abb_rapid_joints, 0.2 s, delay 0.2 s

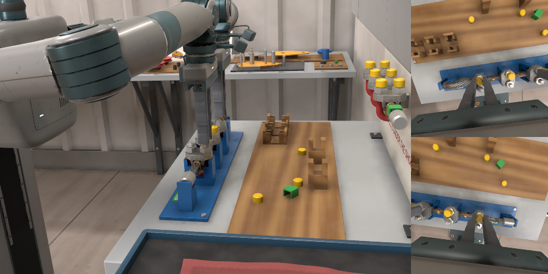R joints 98 26 -86 108 -80 95 -100, 540 -68 113, -1 0 -100, 6 -100 0, 19. L joints 96 33 -82 114 -81 98 -95, 530 122 113, 0 0 -100, 6 -100 0, 20. Torso joints 612. Camera 818 -1006 447, -27 91 -33, 96 26 -6
T_ROB_R: MoveAbsJ [98.4,25.8,-85.8,108.3,-80.3,95.1,-100.1], vmax, fine, tool0;
T_ROB_R: g_MoveTo 19.3;
T_ROB_L: MoveAbsJ [95.8,33.2,-82.0,113.9,-81.3,98.1,-95.1], vmax, fine, tool0;
T_ROB_L: g_MoveTo 19.9;
Set_torso [611.7];

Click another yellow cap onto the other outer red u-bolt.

T_ROB_R: MoveAbsJ [97.7,25.8,-86.2,108.7,-81.2,94.7,-99.9], vmax, fine, tool0;
T_ROB_R: g_MoveTo 0.4;
T_ROB_L: MoveAbsJ [95.0,33.2,-82.3,114.1,-82.1,97.6,-95.2], vmax, fine, tool0;
T_ROB_L: g_MoveTo 0.0;
